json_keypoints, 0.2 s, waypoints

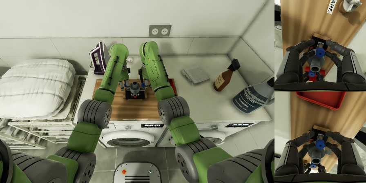R 606 -58 131, 0 0 -100, -95 -31 0, 30, tips 18 -23 147, 18 23 146, -18 23 146, -18 -24 146. L 591 87 130, 0 0 -100, 95 31 -1, 30, tips 18 23 147, 18 -23 146, -18 -22 146, -18 22 146. Base. Head 0 54. Camera 108 1 740, 58 0 -82, 0 -100 0
{"right": {"points": [606.3, -57.8, 250.7, 630.0, -50.2, 130.7, 582.6, -65.8, 130.7], "thumb": [18.4, -23.0, 146.6], "index": [18.4, 22.9, 146.3], "middle": [-18.4, 23.0, 146.3], "ring": [-18.4, -23.8, 146.2]}, "left": {"points": [591.8, 87.5, 250.1, 614.8, 94.8, 129.9, 567.6, 79.5, 130.2], "thumb": [18.4, 23.0, 146.7], "index": [18.4, -22.6, 146.4], "middle": [-18.4, -22.4, 146.3], "ring": [-18.4, 21.9, 145.7]}, "base": [0.0, 0.0, 0.000], "head": [-0.001, 0.950]}

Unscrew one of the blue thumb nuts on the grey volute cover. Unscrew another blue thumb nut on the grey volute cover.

{"right": {"points": [597.3, -58.4, 250.6, 621.9, -63.6, 130.6, 572.7, -53.6, 130.6], "thumb": [18.4, -22.9, 146.4], "index": [18.4, 23.1, 146.3], "middle": [-18.4, 22.5, 146.8], "ring": [-18.4, -23.2, 146.4]}, "left": {"points": [599.3, 87.5, 250.4, 624.0, 82.4, 130.5, 575.1, 92.3, 130.4], "thumb": [18.4, 22.5, 146.6], "index": [18.4, -22.7, 146.3], "middle": [-18.4, -22.5, 146.2], "ring": [-18.4, 22.1, 145.7]}, "base": [-0.1, 0.1, 0.000]}
